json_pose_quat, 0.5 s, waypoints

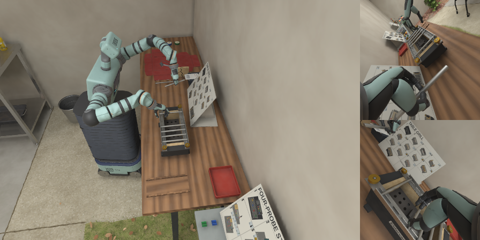R 490 -354 1049, 0 0 -100, 96 28 0, 33, tips 13 17 105, 20 62 105, 5 62 106. L 560 -29 1050, 3 15 -99, -35 93 13, 1, tips 15 -27 91, 16 -44 92, 6 -38 53. Base. Camera 639 -1337 2026, -2 70 -72, 100 3 0
{"right": {"position": [0.490, -0.354, 1.049], "rotation": [0.001, -0.599, -0.801, 0.002], "gripper": 0.033, "thumb": [0.013, 0.017, 0.105], "index": [0.020, 0.062, 0.105], "middle": [0.005, 0.062, 0.106]}, "left": {"position": [0.560, -0.029, 1.050], "rotation": [0.028, -0.175, 0.981, 0.073], "gripper": 0.001, "thumb": [0.015, -0.027, 0.091], "index": [0.016, -0.044, 0.092], "middle": [0.006, -0.038, 0.053]}, "base": [0.000, 0.000, 0.000]}

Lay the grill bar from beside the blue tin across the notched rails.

{"right": {"position": [0.488, -0.355, 1.049], "gripper": 0.032, "thumb": [0.013, 0.017, 0.104], "middle": [0.005, 0.061, 0.105]}, "left": {"position": [0.559, -0.030, 1.051], "gripper": 0.000, "thumb": [0.016, -0.033, 0.088], "index": [0.018, -0.036, 0.087], "middle": [0.006, -0.037, 0.053]}, "base": [0.011, -0.127, -0.148]}
